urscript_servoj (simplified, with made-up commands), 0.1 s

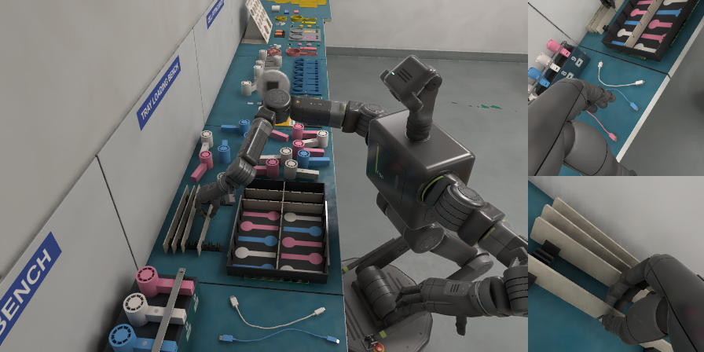R joints 104 31 -109 86 52 -69 91, 649 -180 828, 8 -3 -100, 92 -38 9, 7, tips 15 36 125, 23 57 125, 6 58 126, -10 40 66, -21 39 59. L joints 114 107 -70 112 125 -95 -36, 277 440 1030, 0 0 -100, -62 78 0, 96, tips 15 12 123, 21 -106 124, 4 -106 125, -13 -107 122, -28 -104 102. Torso joints 196. Base. Camera 727 725 1736, -23 -74 -64, -96 29 0
right: servoj([1.8188, 0.5330, -1.9050, 1.5032, 0.9126, -1.2089, 1.5869])
right: rq_move(238)
right: set_thumb([0.015, 0.036, 0.125])
right: set_index([0.023, 0.057, 0.125])
right: set_middle([0.006, 0.058, 0.126])
right: set_ring([-0.010, 0.040, 0.066])
right: set_little([-0.021, 0.039, 0.059])
left: servoj([1.9881, 1.8729, -1.2239, 1.9580, 2.1798, -1.6567, -0.6235])
left: rq_move(0)
left: set_thumb([0.015, 0.012, 0.123])
left: set_index([0.021, -0.106, 0.124])
left: set_middle([0.004, -0.106, 0.125])
left: set_ring([-0.013, -0.107, 0.122])
left: set_little([-0.028, -0.104, 0.102])
set_torso([0.196])
set_base([0.000, 0.000, 0.0000])

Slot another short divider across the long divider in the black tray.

right: rq_move(255)
right: set_thumb([0.015, 0.043, 0.125])
right: set_index([0.023, 0.053, 0.126])
right: set_middle([0.006, 0.052, 0.126])
set_base([0.000, 0.000, 0.0002])
